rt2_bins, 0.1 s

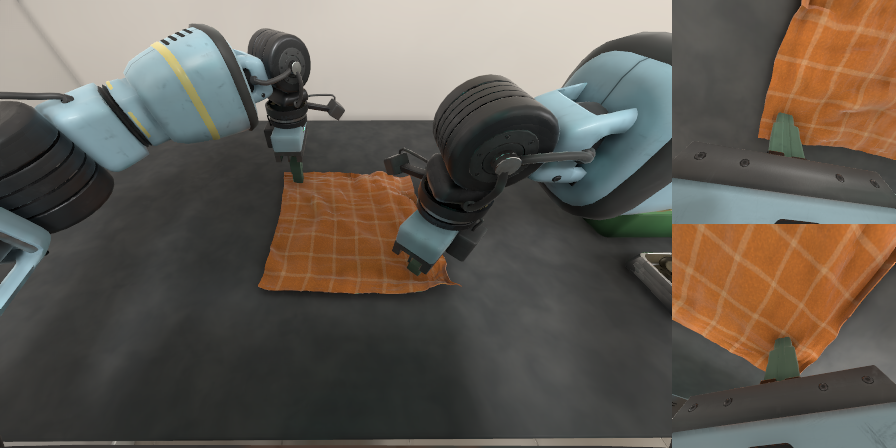R 427 -122 13, 1 0 -100, 71 -70 1, 0. L 647 82 14, 0 -1 -100, -100 0 0, 0. Base. Head 0 49. Camera 250 0 310, 66 0 -75, 0 -100 0

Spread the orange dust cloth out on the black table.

0 128 128 128 128 128 128 254 132 130 128 128 128 128 254 128 128 128 128 128
